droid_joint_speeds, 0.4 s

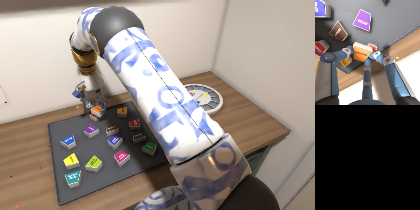R joints -13 55 -9 63 9 62 -16, 651 87 874, -1 0 -100, 94 34 -1, 28, tips 0 -44 148, 10 6 149, -9 4 148. Torso joints 524. Base. Camera -5 168 1385, 69 -37 -63, -45 -89 3

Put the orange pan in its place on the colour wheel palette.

[0.20, -0.03, -0.33, 0.14, 0.32, -0.03, 1.14, 0.90, 0.000, 0.000, 0.000, 0.000, 0.000, 0.000, 0.000, 0.000, 0.000, 0.000, 0.000, 0.000, 0.000]
